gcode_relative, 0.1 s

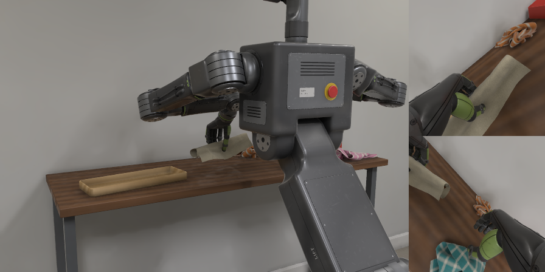R 407 -281 138, -1 0 -100, 97 26 -1, 40, tips 15 19 124, 21 74 125, 4 74 125, -13 75 122, -28 77 109. L 430 5 102, 5 0 -100, -100 3 -5, 14, tips 17 -30 124, 21 -60 125, 5 -58 124, -13 -59 122, -28 -59 110. Base. Camera -835 729 376, 88 -45 -16, -46 -89 0

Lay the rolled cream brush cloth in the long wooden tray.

T1 G91 G1 X0.0 Y0.0 Z0.0 A0.0 B0.0 C0.0 S40.1
T2 G91 G1 X0.1 Y8.7 Z0.4 A-0.2 B-0.4 C0.0 S0.5
